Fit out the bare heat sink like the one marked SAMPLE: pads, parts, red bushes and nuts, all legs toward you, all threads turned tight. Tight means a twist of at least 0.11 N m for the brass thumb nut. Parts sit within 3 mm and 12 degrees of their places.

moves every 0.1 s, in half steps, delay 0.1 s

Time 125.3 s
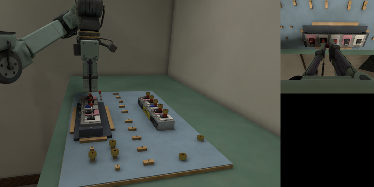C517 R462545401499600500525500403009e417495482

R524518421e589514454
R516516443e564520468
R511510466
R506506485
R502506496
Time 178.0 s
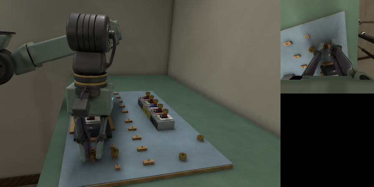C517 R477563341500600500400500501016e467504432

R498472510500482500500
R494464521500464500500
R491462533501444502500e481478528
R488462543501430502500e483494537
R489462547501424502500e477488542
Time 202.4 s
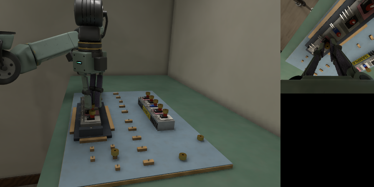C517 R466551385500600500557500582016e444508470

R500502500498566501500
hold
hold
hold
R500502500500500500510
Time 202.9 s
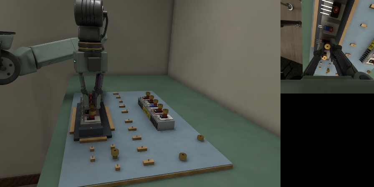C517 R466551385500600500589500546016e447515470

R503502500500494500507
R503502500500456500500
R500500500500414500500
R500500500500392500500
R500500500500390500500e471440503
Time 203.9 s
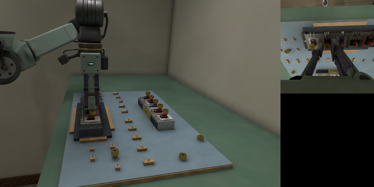C517 R466551385500600500468500595023e438498470

R500500500500390500500e500502500
R500500500500390500500e501506502
R500500500500390500500e503506500
R500500500500392500500e504508502
R500500500500390500500e498498501
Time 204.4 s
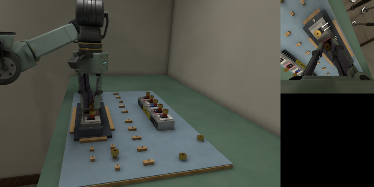C517 R466551385500600500403500523023e438498470

R500500500500390500500e500500500
R500500500500392500500e499498498
R500500500500390500500e500500500
R500500500503388500500e502498499
R500500500500388500500e499498498
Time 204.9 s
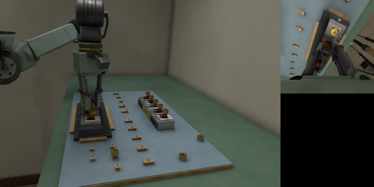C517 R466551385500600500428500430023e438498470

R500500500500390500500e500502500
R498500501500392500500e497498500
R500500500500392500500e499498498
R500500500500392500500e502502499
R500500500500390500500e499496498
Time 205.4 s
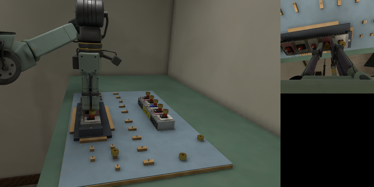C517 R466551385500600500520500402023e438498470

R500502500501388502500e502500499
R500500500501390502500e499496498
R500500500502392499500e500498500
R500500500502404499487
R500500500500480500500e503506500
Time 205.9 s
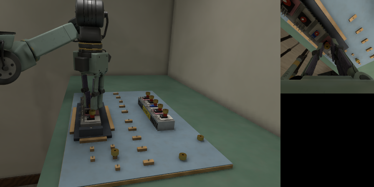C517 R466551385500600500593500464023e438497470

R500500500500560500500
R500500500500602500500
R502500499500612500500e531558500
R502500499498614501500e517534502
R502500499498610501493
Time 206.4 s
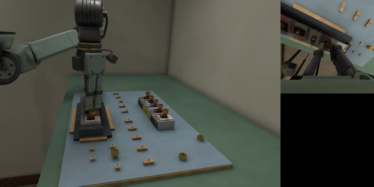C517 R466551385500600501555501417016e442505470

R502500499499612498500e502504499
R502500499499614498504e500500500
R502500499497612500500e497496500
R502500499498612501500e497494500
R502500499500610500500e502500499
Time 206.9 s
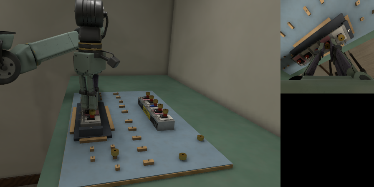C517 R466551385500600500458500409015e443507471

R500500497500612500500e500494497
R500500497498614501500e500498500
R500500497498614501500e498498501
R500500497498610501500e504510502
R500500497497612500500e503506497
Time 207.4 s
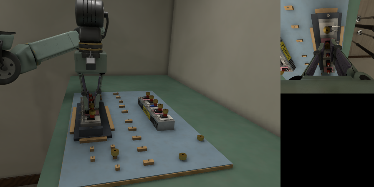C517 R466551385500600501401500488015e443507470

R499500498497610500500e497498500
R499500498500612500500e500500500
R499500498500610500500e499494498
R500500500498612501500e499496498
R500500500498612501500e499496498
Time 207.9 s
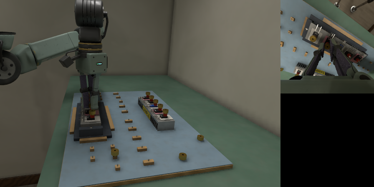C517 R466551385500600500438500578015e443507470

R500500500500610500500e499496498
R500498500500610500500e502500499
R500498500500610500500e503504500
R500498500500610500500e504506499
R500498500500610500500e503504500
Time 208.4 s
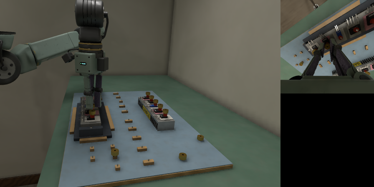C517 R466551385500600500534500594015e443507470

R500498500500610500500e504508499
R500498500500604500500
R502498499500564500500
R502498499500524500500
hold
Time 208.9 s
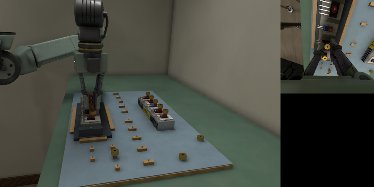C517 R466551385500600501591500541015e445512470

hold
R502498499499498498510
R502500499499498498507
hold
hold
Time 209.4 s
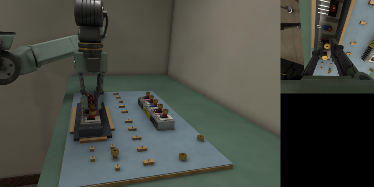C517 R467551385500600500591500541023e445512470

R498500501500492500500
R498500501500456500500e485472504
R500500500500414500500
R500500500500394500500
R501500502500390500500
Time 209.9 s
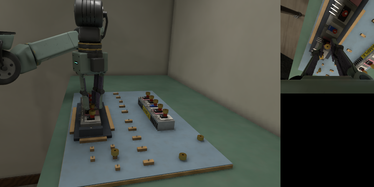C517 R466551385500600501567499574023e443507470

R501500502500388500500
R500498500500386500500e486474499
R500500500500386500500e498498501
R500500500500388500500e498498501
R500500500500388500500e500502503
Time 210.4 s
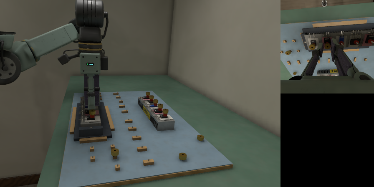C517 R467551385500600500471500596023e438498470

R499500498500390500500e498498501
R500500500500390500500e498500501
R500500500500386500500e504510502
R500500500500388500500e501506502
R500500500500388500500e500502500
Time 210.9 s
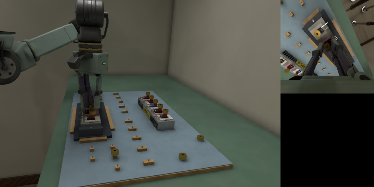C517 R466551385500600500403500525023e438498470

R500500500502390499500e500500500
R500500500502390499500e499494498
R500500500500390500500e500500500
R500500500500390500500e497496500
R500500500500388500500e499498498
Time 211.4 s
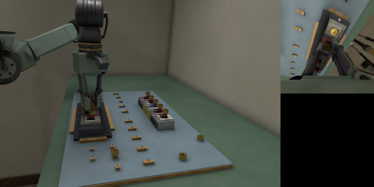C517 R466551385500600500427500431023e438498470

R500500500500388500500e500500500
R500500500500386500500e497496500
R500500500500388500500e500500500
R500500500500386500500e506510501
R500500500500390500500e502502499
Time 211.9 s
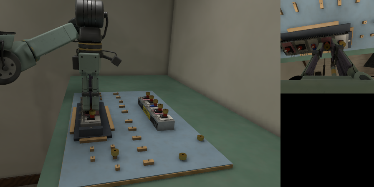C517 R466551385500600500522500402023e438498470

R500500500501390502500e502502499
R500498500501388502500e495488497
R500500500500386500500e497494500
R500500500502402499487e496490501
R500500500500480500500
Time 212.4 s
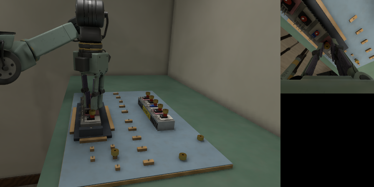C517 R466551385500600500594500467023e438497470

R500500500500562500500
R503500500500602500500e528554503
R502500499500612500500
R502500499500614500500e516530500
R502500499497612500500e504514502
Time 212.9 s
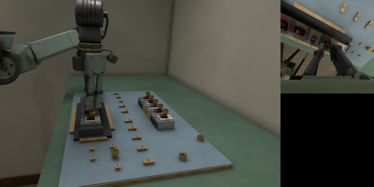C517 R466551385500600501558501418015e442505470

R502500499497614500500e498502501
R502500499500612500500e503504500
R502500499500612500500e503504500
R502500499498610501500e498498501
R500500497498612501500e502500499
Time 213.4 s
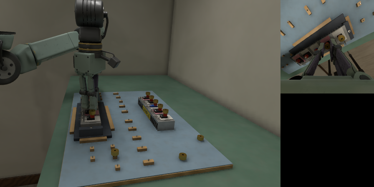C517 R466551385500600501460501408015e443507470

R500500497497610500500e498500501
R500500497497610500500e498502501
R500500497497612500500e499498498
R500500497500612500500e504508502
R499500498500610500500e503506500
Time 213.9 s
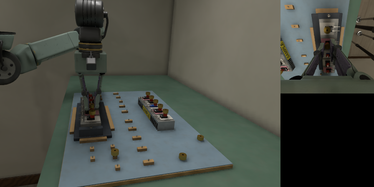C517 R466551385500600500401500486015e443507470

R500500500498612501500e498500501
R500500500498614501500e500500500
R500500500498610501500e497494500
R500500500500610500500e500500500
R500500500500610500500e500500500
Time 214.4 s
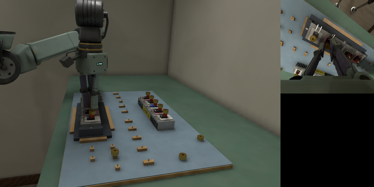C517 R466551385500600500436500577015e443507471

R500500500500610500500e497494500
R500500500500612500500e500500500
R500500500500612500500e501504502
R500500500500612500500e504508499
R500500500498612501500e499496498
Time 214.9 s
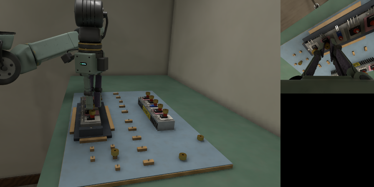C517 R466551385500600500532500595015e443507470

R502500499498610501500e504508499
R502500499500602500500
R502500499500568500500
hold
R502500499499504498500
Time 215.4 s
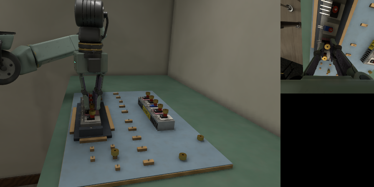C517 R466551385500600501590500543015e445511470

hold
R502500499500500500510
R502500499500500500507
hold
hold
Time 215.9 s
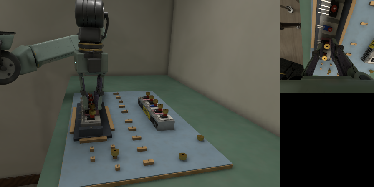C517 R467551385500600501591500542022e445512470

R500500500500492500500
R500500500500454500500
R500500500500412500500
R498500501500392500500
R500500500500390500500e468440502
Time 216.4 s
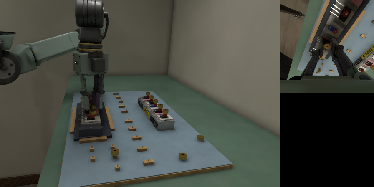C517 R466551385500600500565500576022e443508470

R500500500500390500500e472448500
R500500500502386499500e486474501
R500500500500386500500e498500501
R500500500500390500500e497498503
R500500500500388500500e498502501
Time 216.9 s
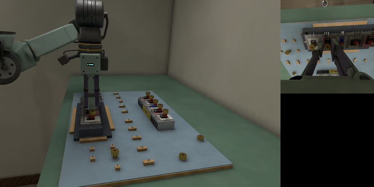C517 R466552385500600500469500595022e439498470

R500498500500390500500e497498500
R500500500500390500500e498500501
R500500500502390499500e501500502
R500500500502388499500e499494498
R500500500500390500500e500500500
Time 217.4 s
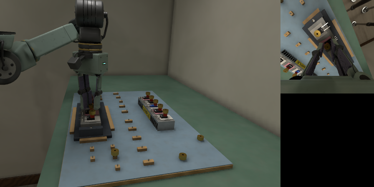C517 R466551385500600500403500525022e438498470

R500500500500388500500e504510502
R500500500500388500500e501504502
R500500500500390500500e503506500
R500500500500390500500e499498498
R500500500500390500500e499498498
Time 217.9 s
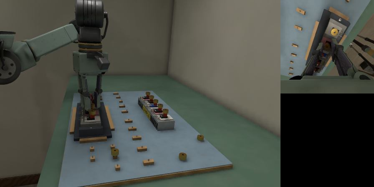C517 R466551385500600500428500430022e439499471

R501500502500388500500e500502500
R500500500500390500500e499496498
R500500500501390502500e502498499
R500500500503388500500e500496500
R500500500502388499500e499498498
